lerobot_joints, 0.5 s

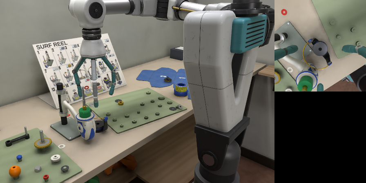R joints 100 16 -90 98 -85 90 60, 434 81 133, -1 0 -100, -92 -38 0, 109, tips 0 -61 199, 52 30 199, -52 30 199. Torso joints 300. Camera -204 550 486, 63 -67 -39, -73 -69 1
{"j1.pos": 99.6, "j2.pos": 15.6, "j3.pos": -90.5, "j4.pos": 98.4, "j5.pos": -84.8, "j6.pos": 90.3, "j7.pos": 60.4, "grip.pos": 62, "thumb_x.pos": 0.0, "thumb_y.pos": -61.1, "thumb_z.pos": 199.3, "index_x.pos": 52.4, "index_y.pos": 30.5, "index_z.pos": 199.3, "middle_x.pos": -52.4, "middle_y.pos": 30.3, "middle_z.pos": 199.3, "t1.pos": 299.8}

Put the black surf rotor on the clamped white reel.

{"j1.pos": 97.9, "j2.pos": 15.6, "j3.pos": -91.5, "j4.pos": 99.0, "j5.pos": -87.1, "j6.pos": 88.8, "j7.pos": 54.0, "grip.pos": 62, "thumb_x.pos": 0.0, "thumb_y.pos": -60.7, "thumb_z.pos": 199.3, "index_x.pos": 52.7, "index_y.pos": 30.7, "index_z.pos": 199.3, "middle_x.pos": -52.7, "middle_y.pos": 30.5, "middle_z.pos": 199.3, "t1.pos": 299.8}
